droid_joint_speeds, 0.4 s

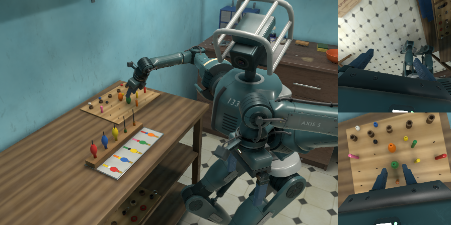R joints 105 104 -103 120 -120 81 67, 355 -555 76, 32 -39 -86, -77 -64 1, 42. L joints 25 127 1 117 133 -98 22, 270 379 281, 0 0 -100, 0 -100 0, 110. Torso joints 244. Base. Camera 611 828 822, -27 -80 -53, -94 33 -2

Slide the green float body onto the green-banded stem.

[-0.04, -0.02, -0.05, -0.05, -0.03, -0.10, 0.02, 0.62, 0.00, 0.00, 0.00, 0.00, 0.00, 0.00, 0.00, 0.00, 0.000, 0.000, 0.000, 0.000]
